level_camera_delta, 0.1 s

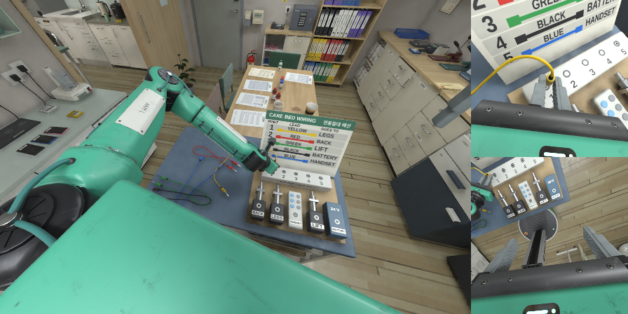R 380 157 173, 0 100 0, 91 0 -41, 110. L 181 612 438, 55 71 44, 62 1 -79, 13. Base. Head 24 52. Camera 744, 0 79 61, 100 0 0

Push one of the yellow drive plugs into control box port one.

R500500500 L500503501500501499488 E499500
